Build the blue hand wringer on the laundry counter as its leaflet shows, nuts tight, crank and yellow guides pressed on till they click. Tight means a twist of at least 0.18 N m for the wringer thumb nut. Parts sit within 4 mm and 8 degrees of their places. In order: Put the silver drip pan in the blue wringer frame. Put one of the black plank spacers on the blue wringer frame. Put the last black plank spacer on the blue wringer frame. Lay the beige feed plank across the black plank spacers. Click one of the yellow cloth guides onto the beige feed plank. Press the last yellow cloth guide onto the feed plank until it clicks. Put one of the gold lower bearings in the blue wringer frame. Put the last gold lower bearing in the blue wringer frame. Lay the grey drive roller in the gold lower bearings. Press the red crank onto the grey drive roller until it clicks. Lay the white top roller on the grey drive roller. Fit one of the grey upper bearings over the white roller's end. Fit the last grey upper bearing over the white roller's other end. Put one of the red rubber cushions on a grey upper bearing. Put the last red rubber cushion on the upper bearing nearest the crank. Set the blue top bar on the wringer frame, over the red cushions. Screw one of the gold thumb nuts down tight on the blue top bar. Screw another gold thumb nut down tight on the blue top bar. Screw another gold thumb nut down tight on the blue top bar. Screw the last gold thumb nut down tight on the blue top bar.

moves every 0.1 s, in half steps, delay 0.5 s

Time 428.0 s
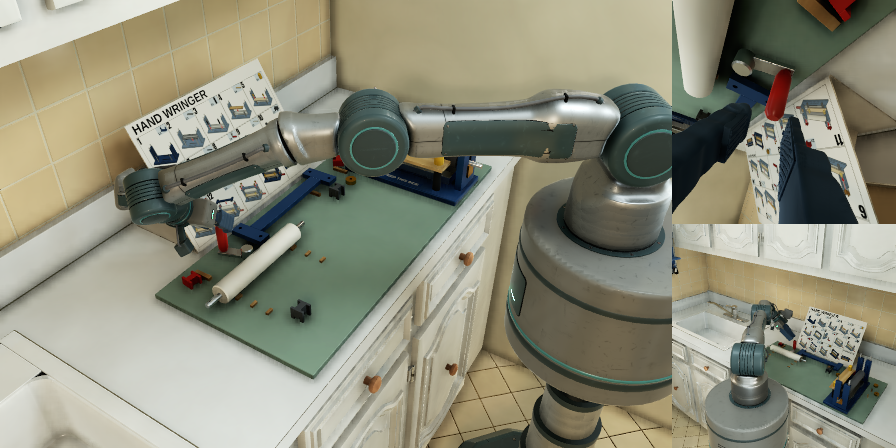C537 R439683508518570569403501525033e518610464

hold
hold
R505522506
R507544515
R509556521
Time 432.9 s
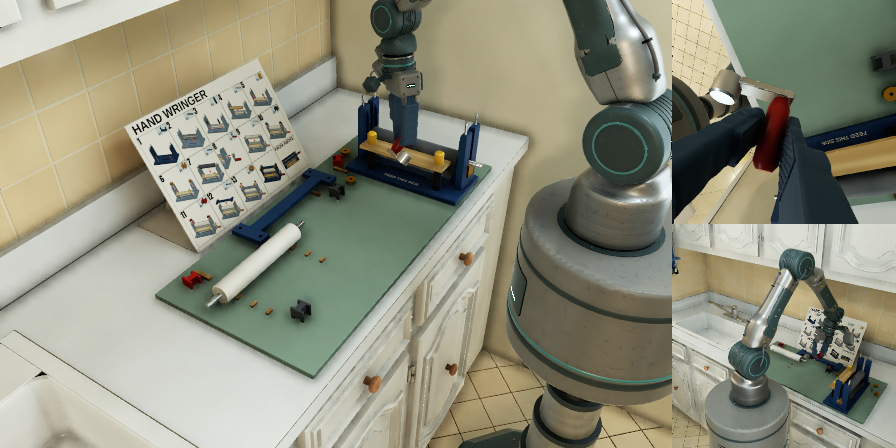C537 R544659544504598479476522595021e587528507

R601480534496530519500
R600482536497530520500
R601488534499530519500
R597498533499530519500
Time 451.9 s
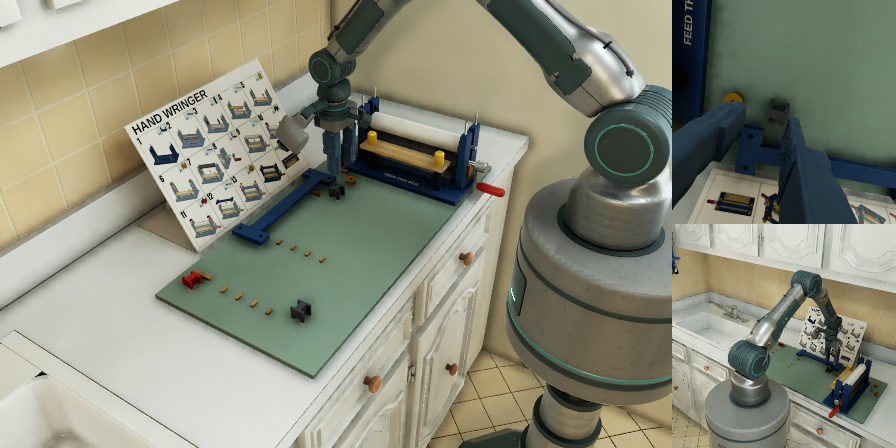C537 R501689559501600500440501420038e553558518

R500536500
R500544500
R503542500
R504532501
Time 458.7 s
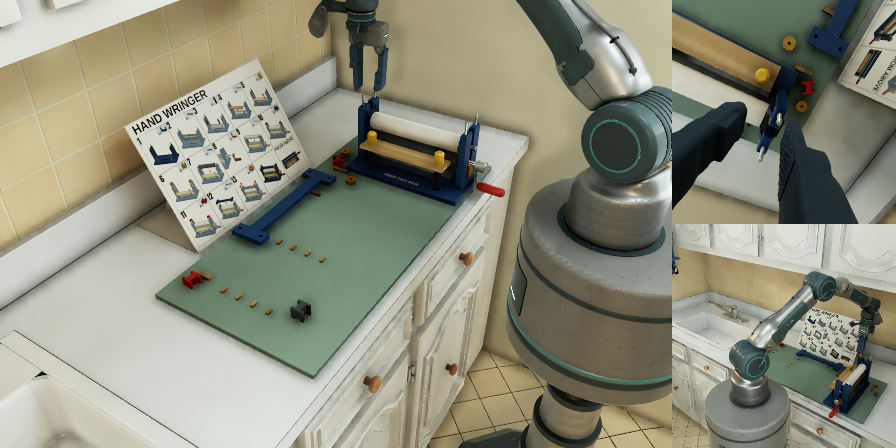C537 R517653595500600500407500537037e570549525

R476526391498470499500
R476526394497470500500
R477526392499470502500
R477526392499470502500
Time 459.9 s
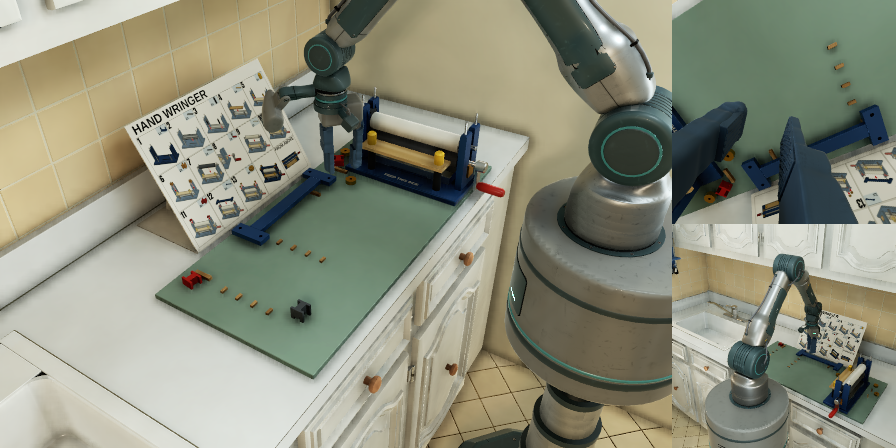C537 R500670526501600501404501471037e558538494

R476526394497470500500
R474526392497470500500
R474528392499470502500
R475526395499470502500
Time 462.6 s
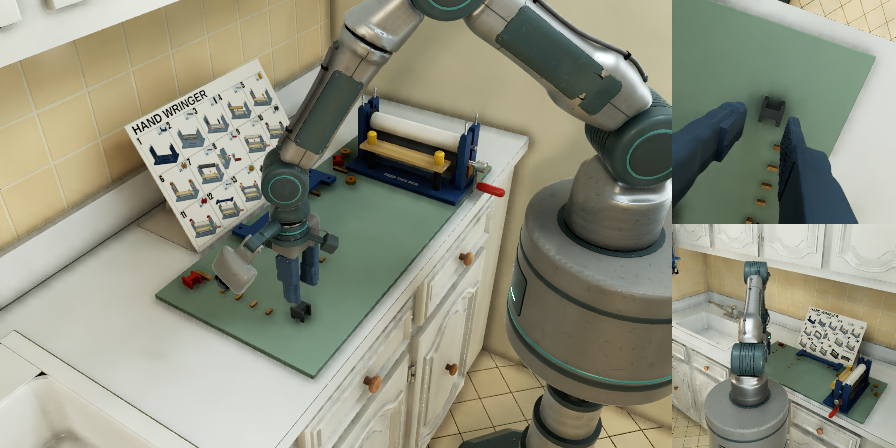C537 R484693459501600500445500417037e538553461

hold
hold
R503500500500500500478
hold
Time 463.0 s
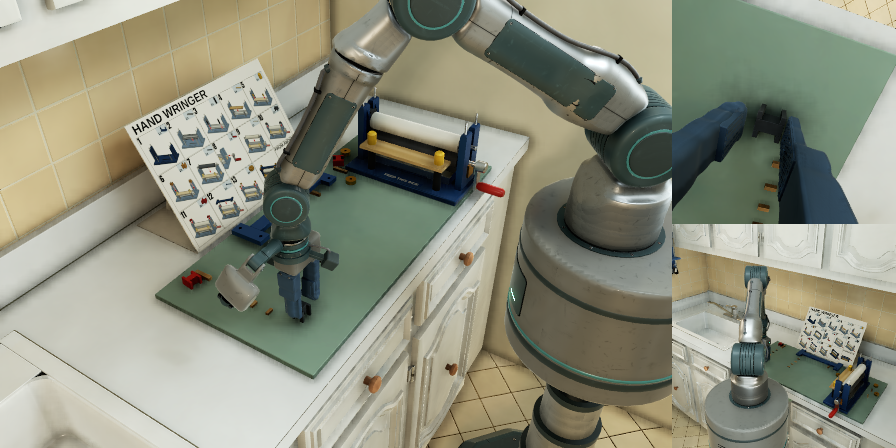C537 R484701459501600500445501416037e535557461

hold
hold
hold
hold
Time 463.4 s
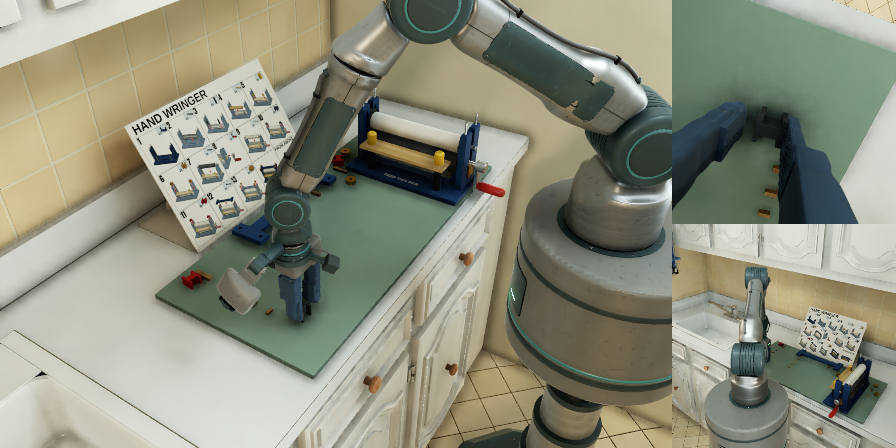C537 R484702459501600500445501416037e535558461

hold
hold
hold
hold
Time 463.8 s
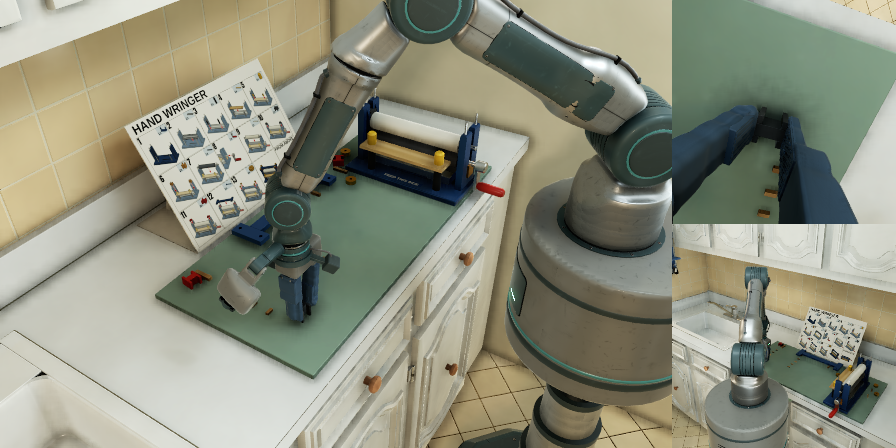C537 R484702459501600500445501416027e535558461

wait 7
R505476504
R510452510500496500500
R531448532500488500500
R553458556500478500500
R567464571500472500500
R572464577500470500500
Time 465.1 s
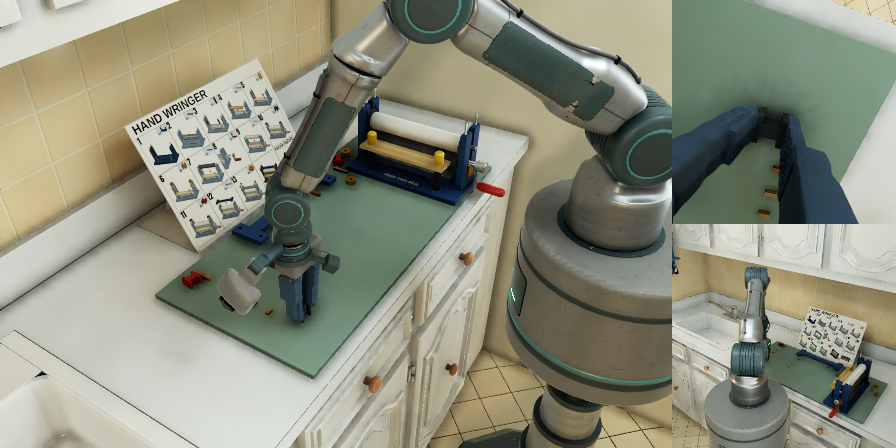C537 R485702459501600500445501416027e536557461

R574464579501470498500
R574462579501468498500
R574464579501468498500
R574464579501470498500
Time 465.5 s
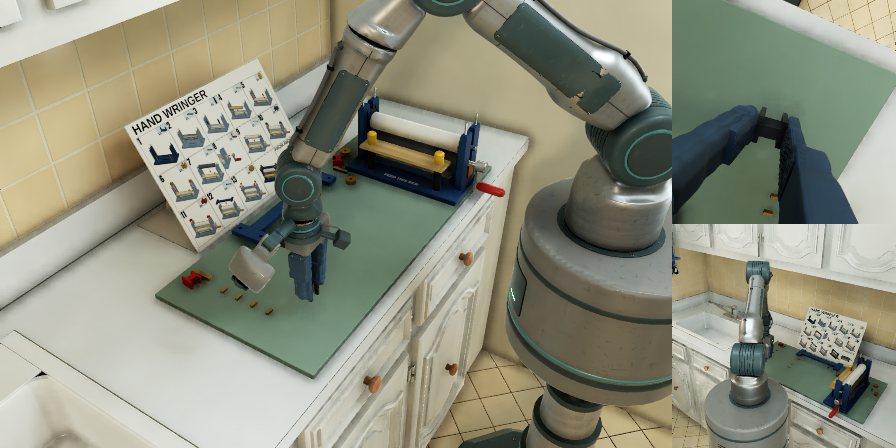C537 R492692468500600500456500410027e544546468

R574464579501470498500
R574464579502468497500
R574464579502468497500
R573464580501470498500
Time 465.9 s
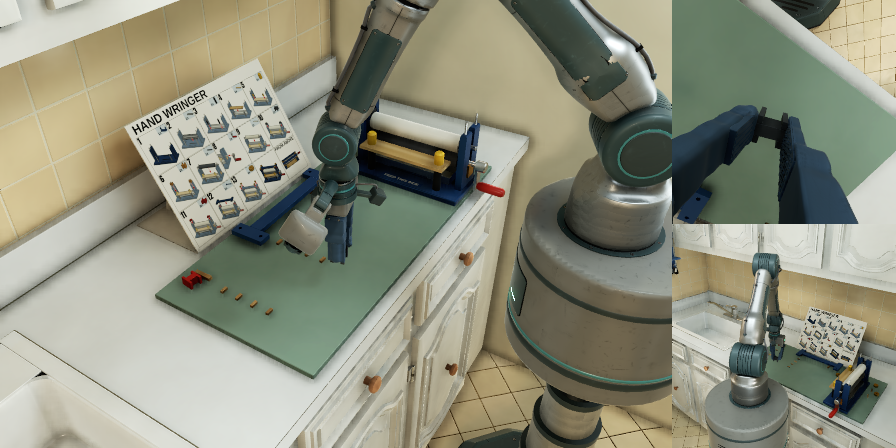C537 R507684484499600499478499402027e556536478

R574464579501470498500
R574464579503468500500
R574464579503468500500
R576464580502470497500
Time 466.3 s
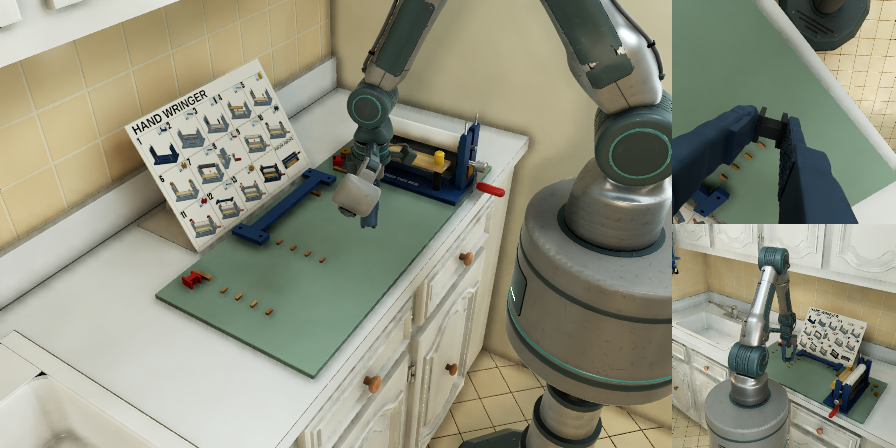C537 R523676501500600499501499400027e569528486

R573462580502470497500
R573462580502468497500
R574464579501468498500
R574464579501470498500
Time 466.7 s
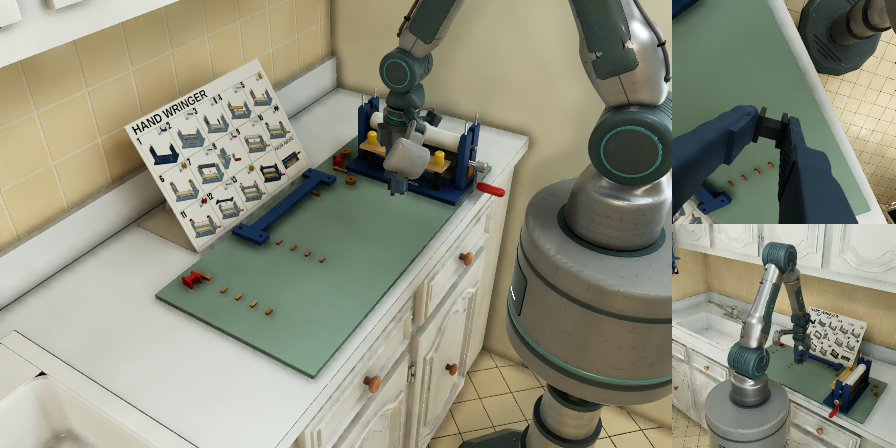C537 R538668518499600499525499403027e583523491

R574464579504470498500
R573464580504468498500
R574468581502468497500
R574480581501470498500
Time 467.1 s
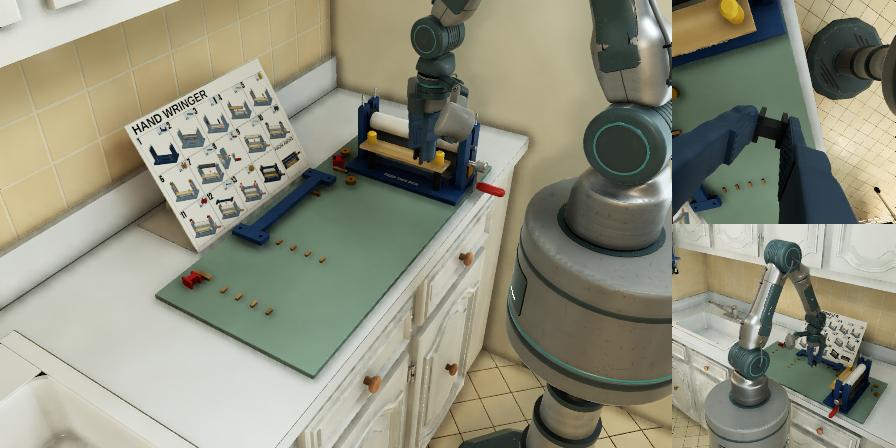C537 R554660535499600499547499412027e594520494

R567510571501470498500
R554540559502472497500
R531550535502480497500
R512542514503486500500
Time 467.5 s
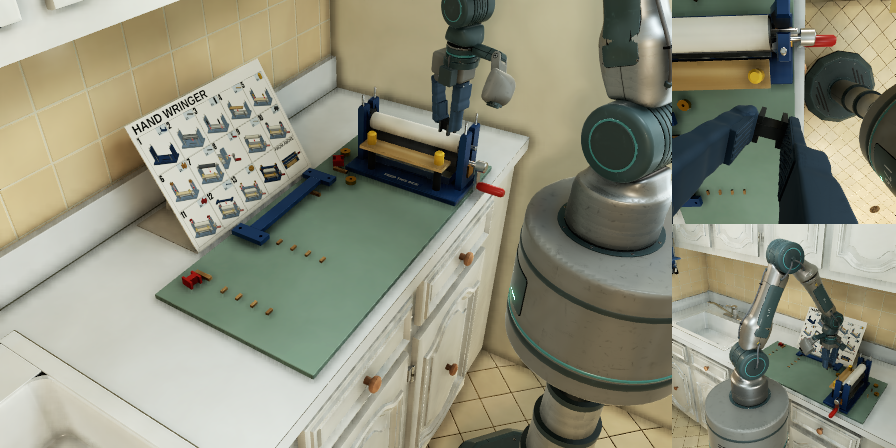C537 R569652552499600499566500425027e603519497

R503524502
R501508498
hold
hold
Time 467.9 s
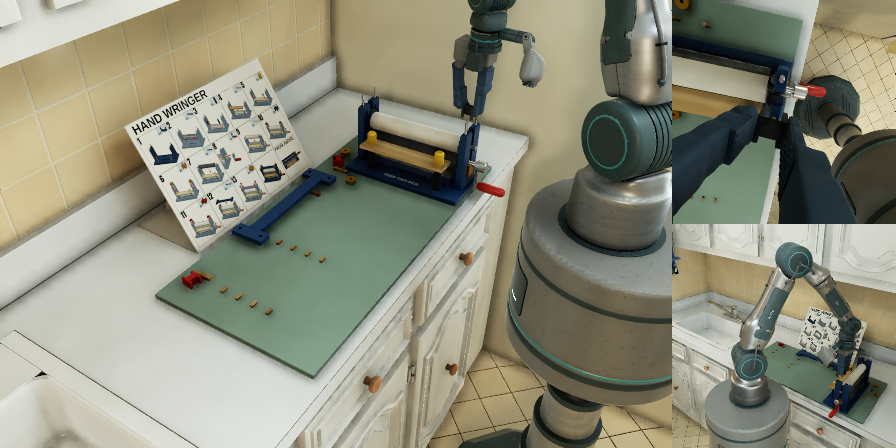C537 R582656566499600498581500441027e604523507

hold
hold
R500502497
hold
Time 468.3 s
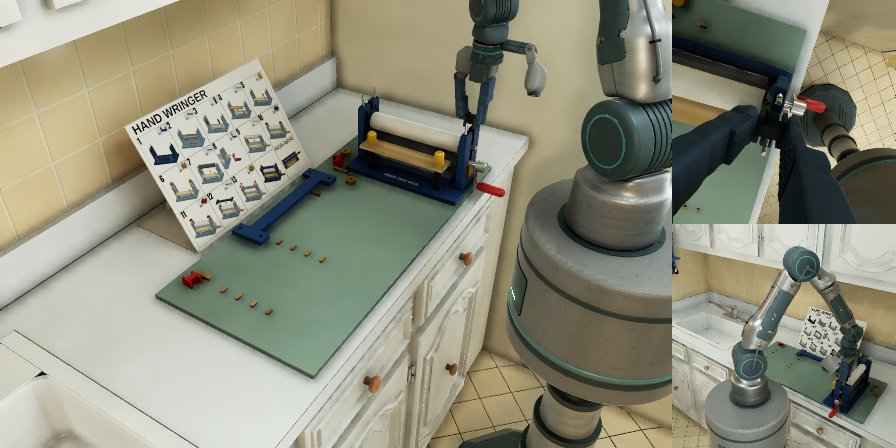C537 R582660567499600499583500444027e604524509

R501500496
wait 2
R501508498
R501518498500500500508
R501522498
R501520498
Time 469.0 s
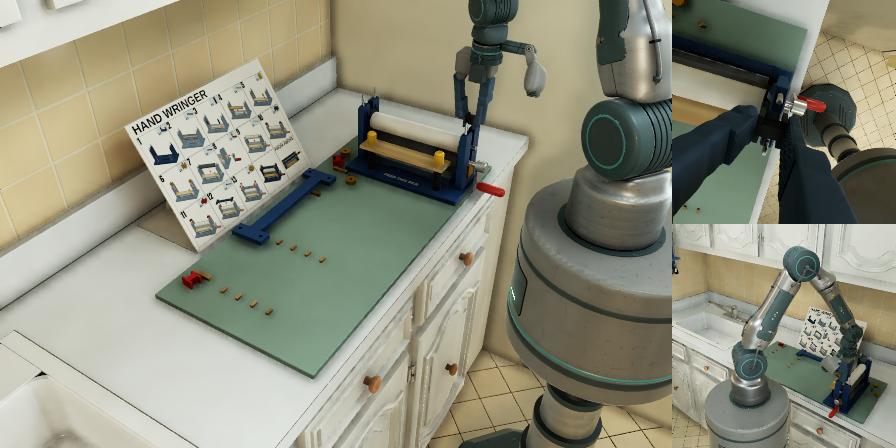C537 R582660566499600499583500444027e604524509

R501528498
R501540498
R501538498
R502528497
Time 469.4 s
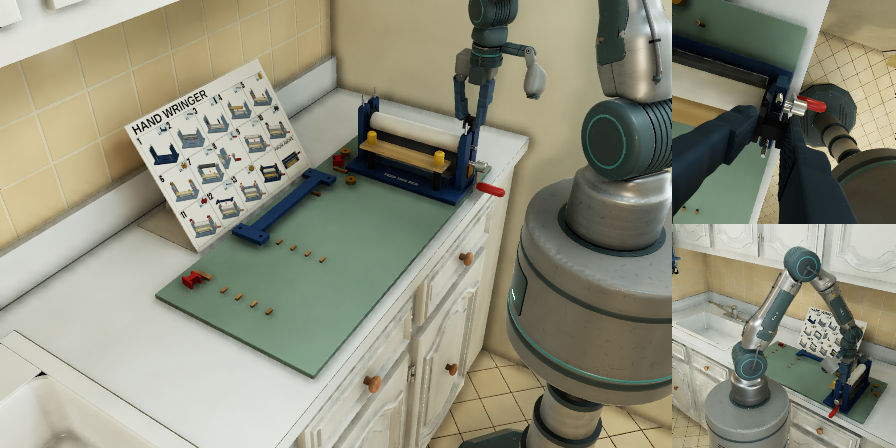C537 R582663566500600499583500444027e603525512

R502514497
hold
hold
hold
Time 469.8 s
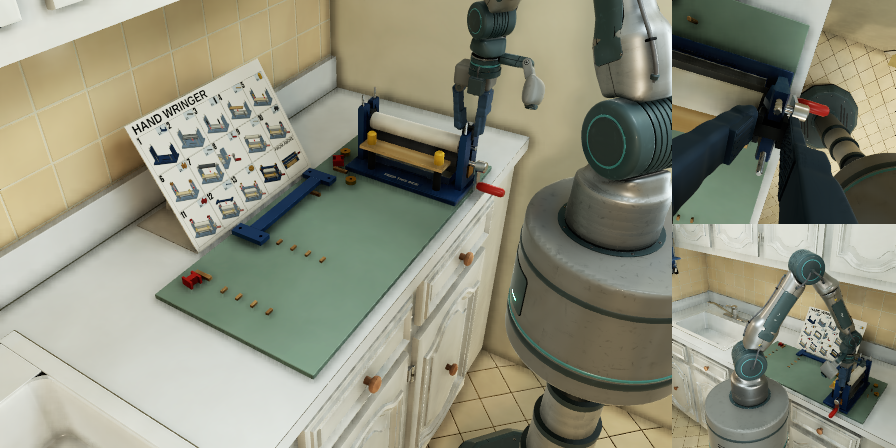C537 R582669567499600499583500444027e602527515

R500500497
R500500497500498500510
R501500498500498500507
hold
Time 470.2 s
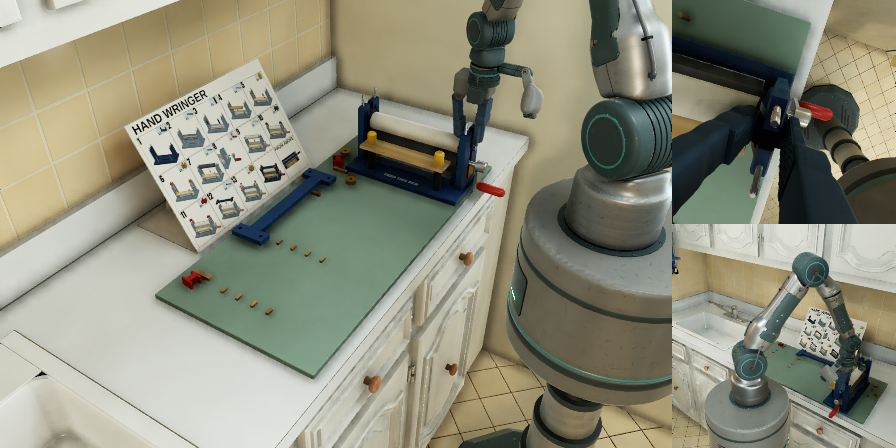C537 R582672567499600499583500444027e601529518

hold
R502496497
R502472497
R502444494502502501500
R497420490501510498500
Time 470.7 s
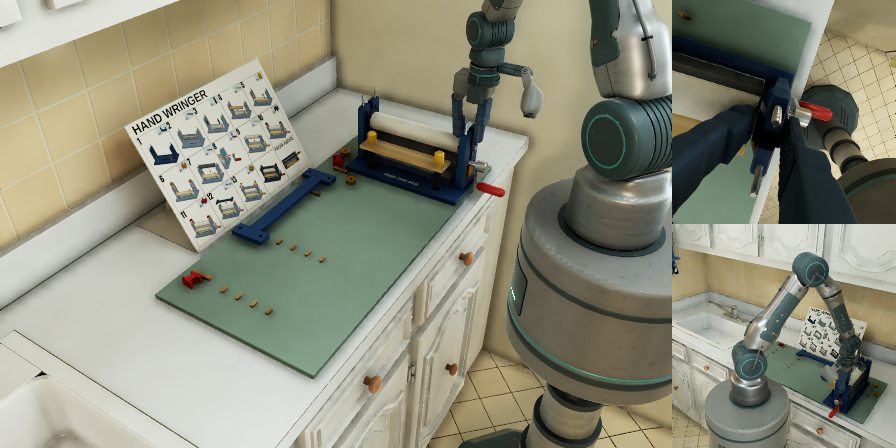C537 R582672567500600499583500445036e601529518

R483414485500520500500
R453438473500524500500
R426472459500526500500
R410502450498526499500
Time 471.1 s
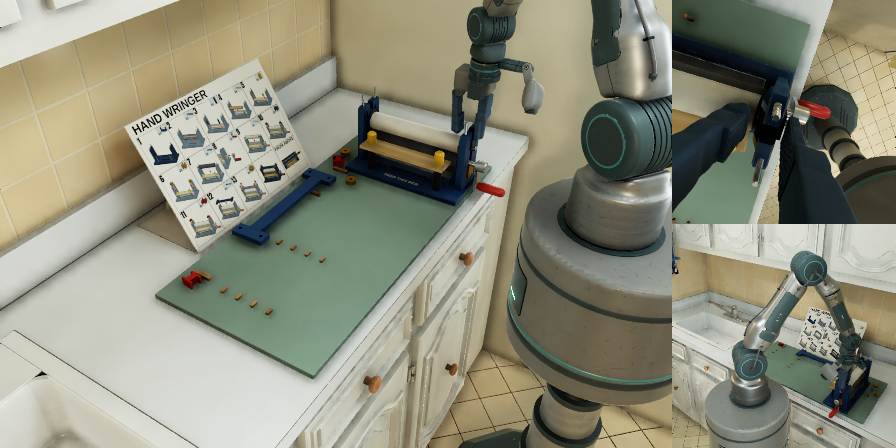C537 R582666566499600500583501444034e602526513

R407516447499528502500
R404524448499528502500
R406526446499528502500
R403526447499528502500
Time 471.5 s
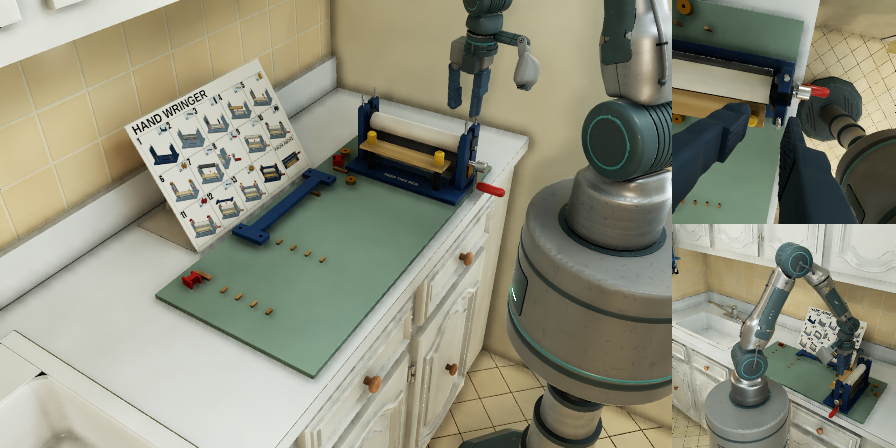C537 R573653561500600501573500431034e602521502

R404526445499528502500
R404526445499528504500
R406526446499528504500
R406526446499528502500
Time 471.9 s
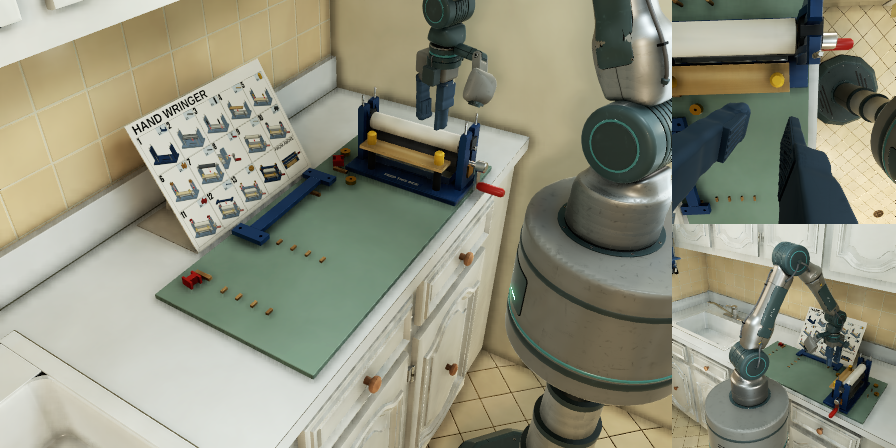C537 R553657550501600500557500418034e592523500

R403526447499528502500
R403528447498528503500
R406526446499528504500
R406526446500528503500
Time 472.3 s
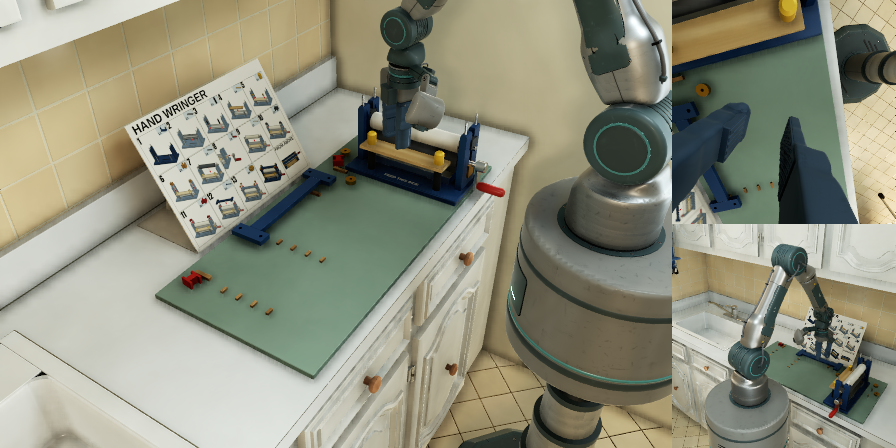C537 R535662540501600501541500409034e583525499

R404526445499528502500
R403528447499528502500
R404526448500528503500
R404526448500528503500
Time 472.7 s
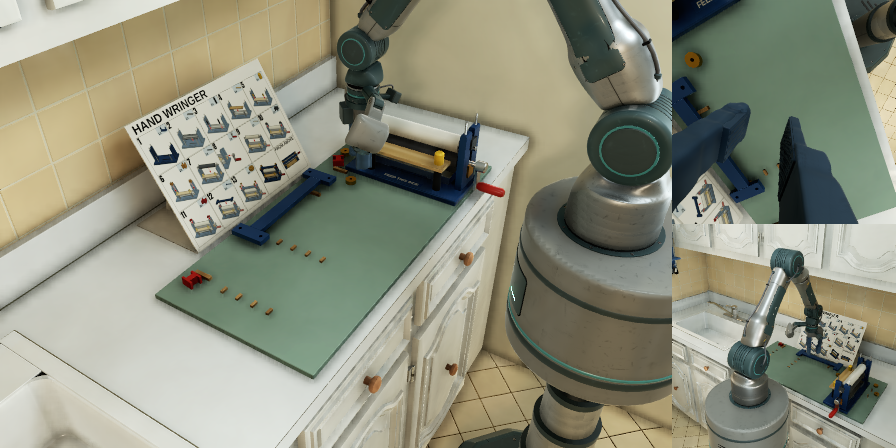C537 R512668528501600500518500402034e567533496

R406526446498528503500
R404528448498528503500
R404526448500528503500
R406526446500528503500
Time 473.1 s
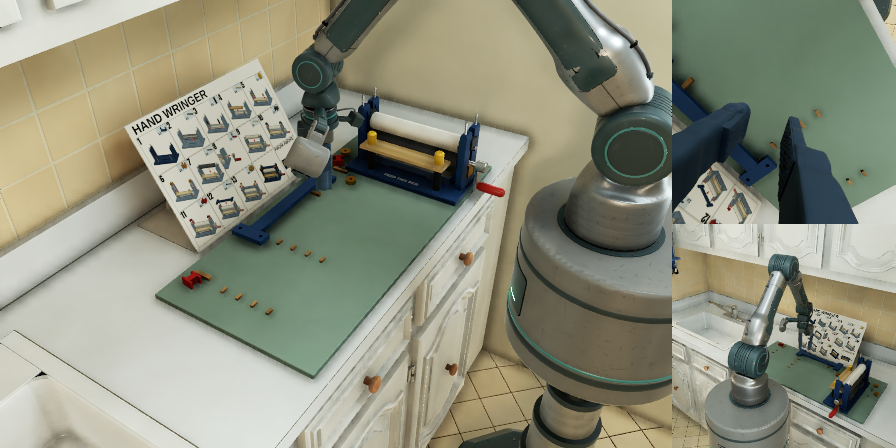C537 R492673517502600501497501400034e553542491

R406526446499528502500
R404528448499528502500
R404528448500528503500
R406526449500526503500
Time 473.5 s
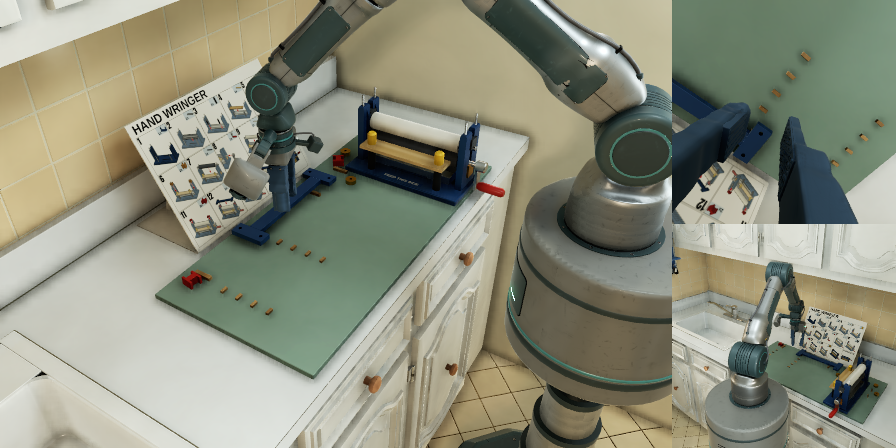C537 R474677507501600500478500402034e544550488

R408526450500526503500
R414526452499526502500
R423528459498524503500
R448532472499518504500
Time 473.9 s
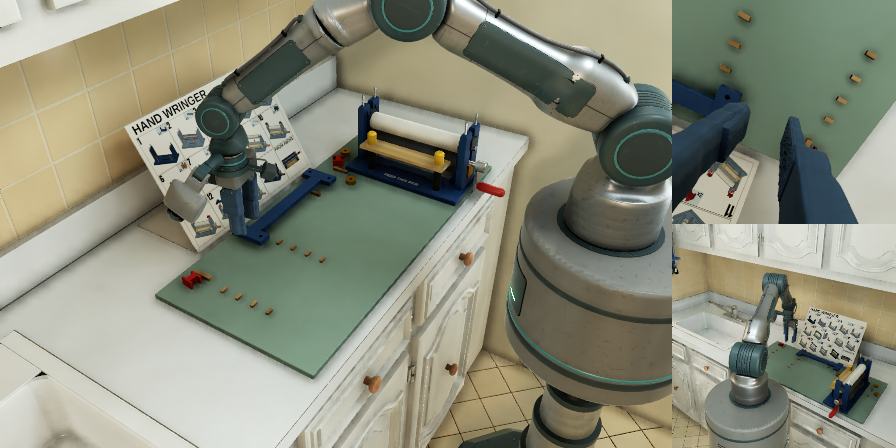C537 R451683495502600500456501410034e530570480

R475532484500512503500
R492520494
hold
hold
